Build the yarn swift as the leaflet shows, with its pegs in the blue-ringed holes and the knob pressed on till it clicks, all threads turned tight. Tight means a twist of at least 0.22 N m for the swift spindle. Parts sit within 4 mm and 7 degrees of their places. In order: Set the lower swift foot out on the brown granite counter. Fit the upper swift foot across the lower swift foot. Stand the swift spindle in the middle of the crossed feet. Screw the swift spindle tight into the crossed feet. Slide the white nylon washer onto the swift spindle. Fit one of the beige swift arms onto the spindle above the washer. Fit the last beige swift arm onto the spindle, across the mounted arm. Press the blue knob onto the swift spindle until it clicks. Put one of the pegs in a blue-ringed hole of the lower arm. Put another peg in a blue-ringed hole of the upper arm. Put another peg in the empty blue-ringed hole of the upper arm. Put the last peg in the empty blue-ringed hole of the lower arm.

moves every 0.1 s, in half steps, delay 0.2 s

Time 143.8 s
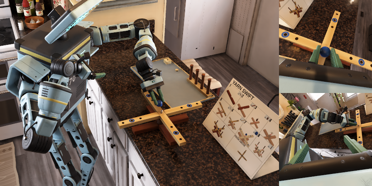C536 R453702586552540575565538434110e400739501 L531768602538571441415501447031e506713711

L506518489
L501516496
hold
L500502500
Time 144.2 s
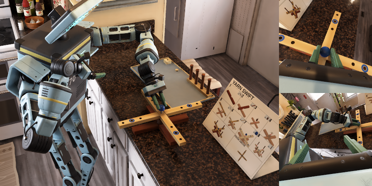C536 R453702586552540575565538434110e400739501 L533771598538571441416501447031e507716706

hold
hold
L500504500
L500508500500500502500
L500510500
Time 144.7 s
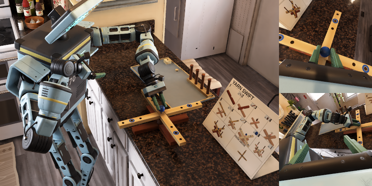C536 R453702586552540575565538434110e400739501 L533772598538571441416501446031e507716705

L500510500
L500510500
L498514498
L500514498
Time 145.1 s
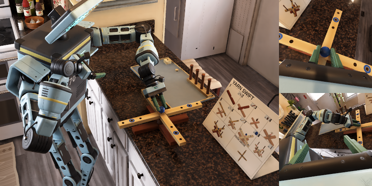C536 R453702586552540575565538434110e400739501 L534774599538571441416500446031e508717705

L500512498
L498514498
L498518498
L498522498e501504496
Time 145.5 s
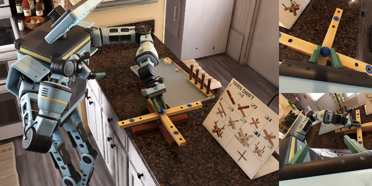C536 R453702586552540575565538434110e400739501 L534776598538571440416500446031e508719705

L498528498e501506496
L498528498e501510496
L498528500e501512496
L498526498e501510496
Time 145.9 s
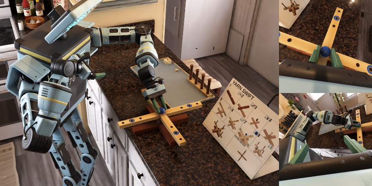C536 R453702586552540575565538434110e400739501 L534777598538570440416500446032e508719705

Le501508496
hold
hold
L498510500502500502500
L500504500500500502500
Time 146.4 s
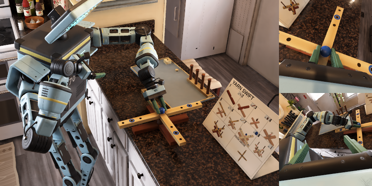C536 R453702586552540575565538434110e400739501 L534778598538570440416500446031e508720705

L500500500
L500498500
L500498500500500500500
hold
hold
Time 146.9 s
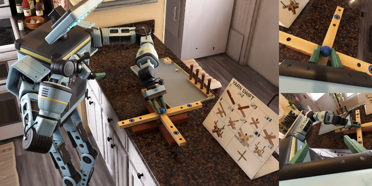C536 R453702586552540575565538434110e400739501 L534778598538570440416500446031e508721705

L500496500
hold
L500494500
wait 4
L500500500
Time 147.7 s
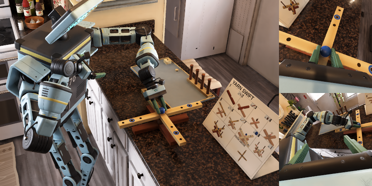C536 R453702586552540575565538434110e400738501 L534778598538571440416500446031e508720705

L500504500500500500517
hold
hold
hold
L498502502
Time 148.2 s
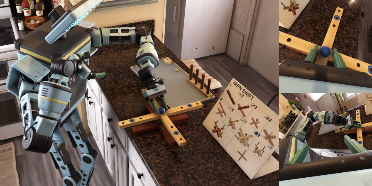C536 R453702586552540575565538434110e400738501 L534777598538570440416500446048e508720705

L497486505
L497466509500500500488e498474511
L501448516500498500500e495462517
L509442527500492500500e494464525
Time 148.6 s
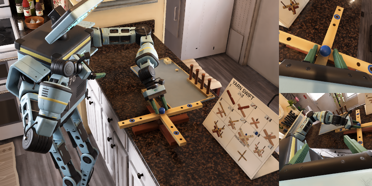C536 R453702586552540575565538434110e400739501 L534777599538570440416500446048e508720706

L537462548500480500500e492482536
L567490569500470500500e491500542
L583504579500464498500e491506540
L584512583500462498500e492512536
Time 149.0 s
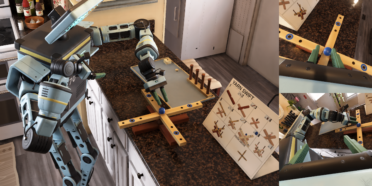C536 R453702586552540575565539434110e400739501 L537767605542570443420500440036e506714711

L581512581500462498500e493512532
L584512583499462496500e492510526
L584514583499462496500e493510519
L584512583499460496500e494510513
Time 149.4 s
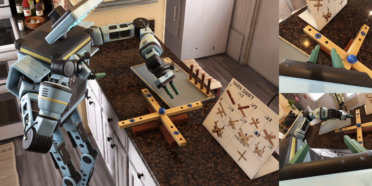C536 R453702586552540575565538434110e400739501 L555768622557569456439500421036e505715719

L580514583500462498500e497512509
L580510583500462498500e499510504
L580512581500462498500e502510498
L579510579499462496500e505510491
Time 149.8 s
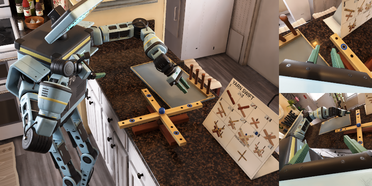C536 R453702586552540575565538434110e400739501 L573771640569568474464500407036e503718723

L572512574502466498500e506510487
L562508564500470498500e505508485
L548504550500476498500
L533504539500482498500
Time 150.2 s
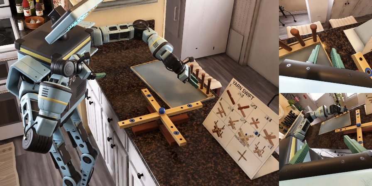C536 R453702586552540575565538434110e400739501 L589774658574567493491500400036e504720721

L518502519
hold
L500500500
L500500500
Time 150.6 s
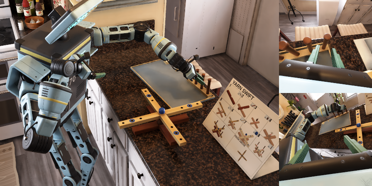C536 R453702586552540575565538434110e400739501 L597774666575566503504500400036e505721719

L502502502
L513514502
L523528502502500500500
L531534503
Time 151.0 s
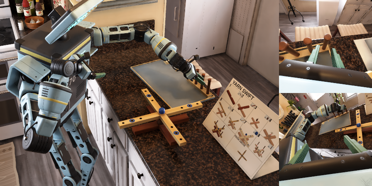C536 R453702586552540575565538434110e400739501 L598775666575566503504500400036e505721719

L535530500
L533526502
L529520501
L520514500
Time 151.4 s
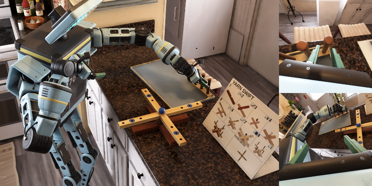C536 R453702586552540575565538434110e400739501 L605782667575566503504501400036e506725713

L514508501
L508504501
hold
hold
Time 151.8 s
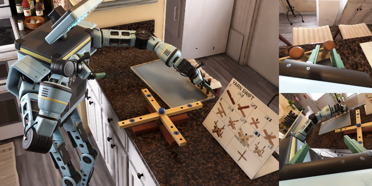C536 R453702586552540575565538434110e400739501 L609784667575566503504501400036e507728708

hold
L500500500500498500464
hold
hold
hold
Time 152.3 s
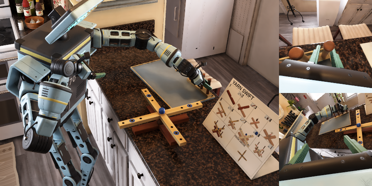C536 R453702586552540575565538434110e400739501 L609784667575566504505500400025e507728707

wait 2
L500494502
L500478502
L500456500
L498440498500502500500
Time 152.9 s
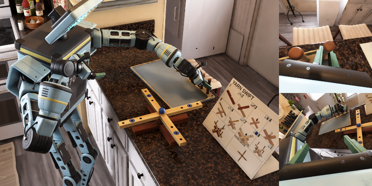C536 R453702586552540575565538434110e400739501 L609784667575566504505500400017e507728707

L487440484500510500500
L471452464500524500500e493468532
L461466450500532500500e492472534
L456474447500536500500
